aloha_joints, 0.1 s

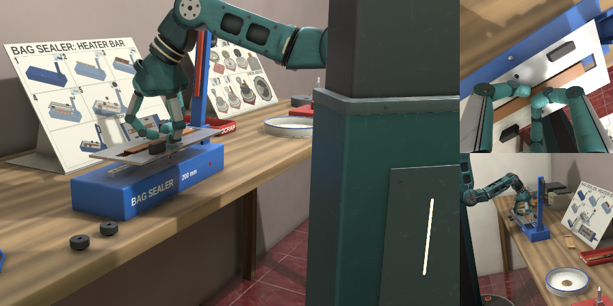R joints -62 -6 115 6 -72 159, 241 286 102, 11 -6 -99, -17 -98 4, 10, tips 0 -20 138, 0 0 125, -18 10 137. Torso joints 807. Base. Camera -702 353 326, 95 -19 -26, -20 -98 0
[-1.082, -0.099, 2.013, 0.107, -1.252, 2.780, 0.07, 0.000, -0.020, 0.138, 0.000, 0.000, 0.125, -0.018, 0.010, 0.137, 0.807, 0.000, 0.000, 0.000]

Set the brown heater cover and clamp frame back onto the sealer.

[-1.061, -0.075, 1.960, 0.129, -1.226, 2.752, 0.00, 0.000, -0.003, 0.126, 0.000, 0.000, 0.125, 0.003, -0.002, 0.120, 0.807, 0.000, 0.000, 0.000]
